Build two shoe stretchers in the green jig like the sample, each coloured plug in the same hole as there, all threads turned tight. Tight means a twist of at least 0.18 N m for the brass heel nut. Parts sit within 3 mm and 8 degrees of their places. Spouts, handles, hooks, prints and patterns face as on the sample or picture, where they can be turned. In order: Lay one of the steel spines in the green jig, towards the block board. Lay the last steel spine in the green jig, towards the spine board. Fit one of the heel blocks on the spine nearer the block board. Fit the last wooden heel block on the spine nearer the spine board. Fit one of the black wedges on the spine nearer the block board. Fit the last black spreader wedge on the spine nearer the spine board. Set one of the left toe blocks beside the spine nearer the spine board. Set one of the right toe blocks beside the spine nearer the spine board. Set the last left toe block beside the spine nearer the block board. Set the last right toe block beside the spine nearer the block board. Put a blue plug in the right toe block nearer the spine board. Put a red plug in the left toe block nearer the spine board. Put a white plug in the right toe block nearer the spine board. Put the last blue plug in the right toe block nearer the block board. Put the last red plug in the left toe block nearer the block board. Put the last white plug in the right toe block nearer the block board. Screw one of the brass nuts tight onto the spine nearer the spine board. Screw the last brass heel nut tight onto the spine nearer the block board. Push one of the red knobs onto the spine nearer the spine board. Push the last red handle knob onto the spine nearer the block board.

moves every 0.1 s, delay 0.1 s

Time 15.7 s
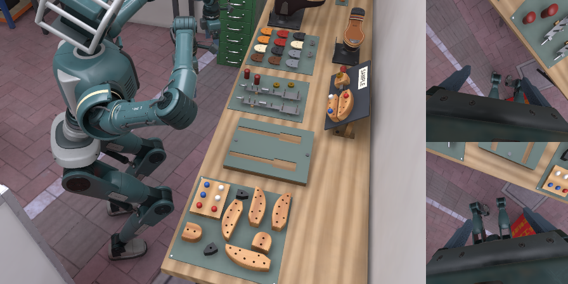C548 R478707494500600499528499404110e476665420 L496729588501600500527500404110e431685624

hold
B502501496
B508504486
B515508473
B523511460
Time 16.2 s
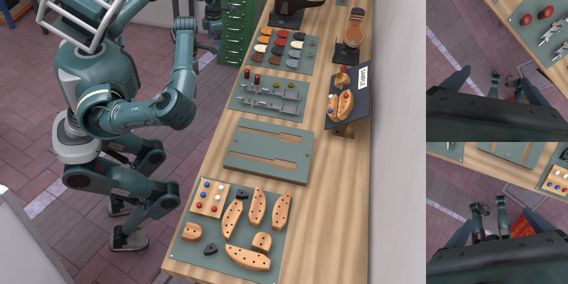C548 R479707493500600499525499403110e476665419 L499729586501600500525500403110e434685625

B530514448
B535516439
B539518431
B542519427
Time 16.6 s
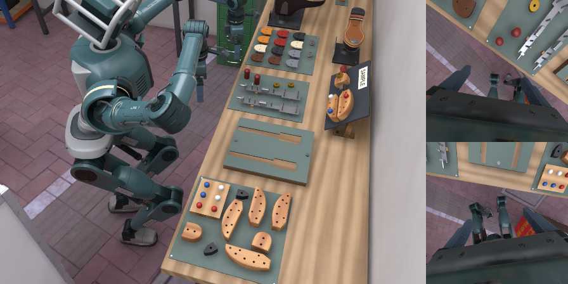C548 R488707488500600499509499400110e473665416 L523729577500600500509500400110e461685625

B544520424
B543519425
B541518428
B537517435
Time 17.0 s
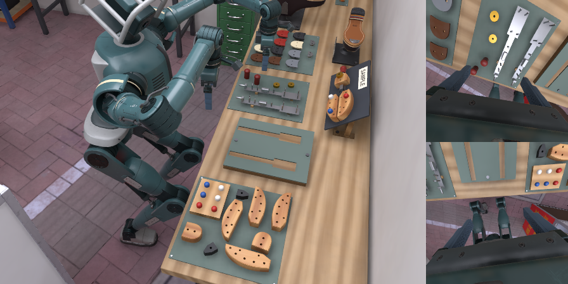C548 R499707478499600499484499401110e466665412 L555729555500600500484500401110e512685616

B533515442
B527512453
B520510464
B512506477
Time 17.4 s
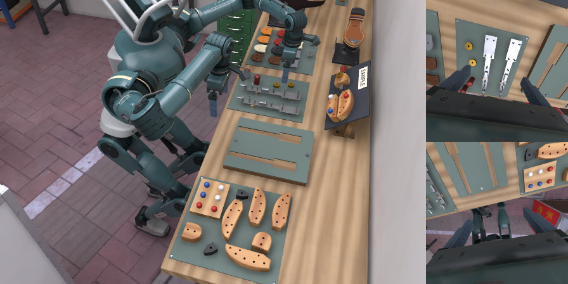C548 R504708471499600500469499405110e461665410 L571729539500600500469500405110e538685605

hold
hold
hold
hold
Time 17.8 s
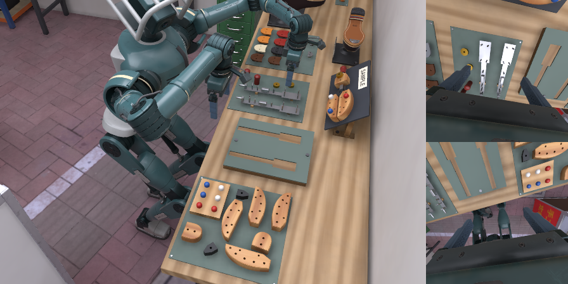C548 R504707470499600500468499405110e461665410 L572729537500600500467500405110e540685604

hold
hold
R503504491500503500460 L493506499500500500460
R506510480500507500460 L485513498500499500460
R511517465500514500460 L473524496500498500460
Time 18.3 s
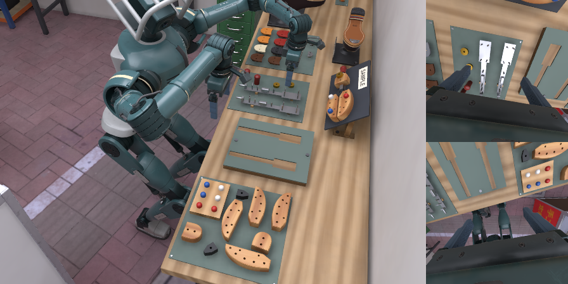C548 R505708469499600499466499406105e460665409 L571730537500600499467499405108e540686604

R515523453500521500467 L463533495500498500460
R518527446500526500500e482521484 L459540494500498500460
R519529442500529500500e482519486 L462540495500497500460
R518528442500530500500 L474532497500498501462
